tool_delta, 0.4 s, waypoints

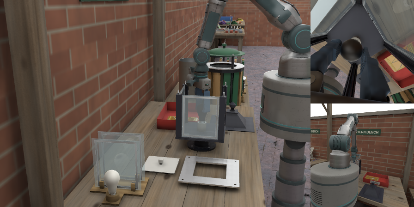R 207 497 1571, -1 100 -1, -37 0 93, 54. Base. Camera 684, 0 29 96, 100 1 0

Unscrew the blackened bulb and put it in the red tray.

R520489500500499399497 B500500500
